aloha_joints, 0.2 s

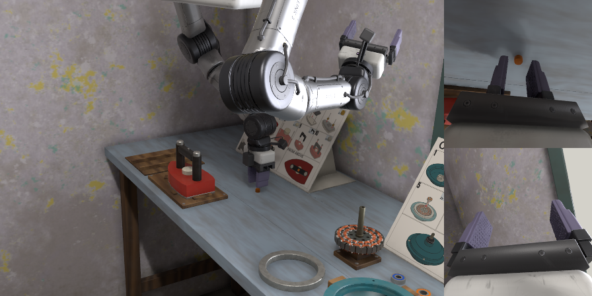R joints -51 16 4 133 9 47 14, 230 -275 514, 76 17 62, 30 -95 -12, 94. L joints 31 20 -106 79 30 -55 -104, 242 79 38, 0 0 -100, -22 -98 0, 32. Torso joints 655. Base. Camera -880 -968 696, 64 69 -34, 74 -68 1
[0.543, 0.342, -1.856, 1.378, 0.526, -0.966, -1.816, 0.34, -0.886, 0.279, 0.076, 2.325, 0.154, 0.813, 0.253, 1.00, 0.655, 0.000, 0.000, 0.000]

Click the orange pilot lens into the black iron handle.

[0.524, 0.313, -1.859, 1.299, 0.529, -0.919, -1.834, 0.34, -0.886, 0.278, 0.076, 2.325, 0.154, 0.813, 0.253, 1.00, 0.655, 0.000, 0.000, 0.000]
